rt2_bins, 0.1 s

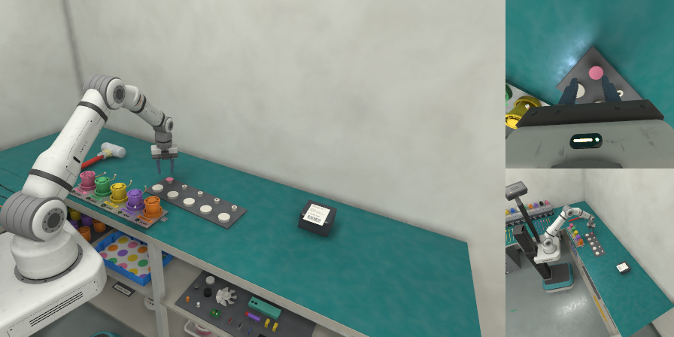R 630 260 75, 0 1 -100, 86 -51 -1, 45. Base. Camera -89 -823 807, 68 55 -48, 66 -75 7

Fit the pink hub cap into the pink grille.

0 130 126 125 128 129 127 150 128 128 128
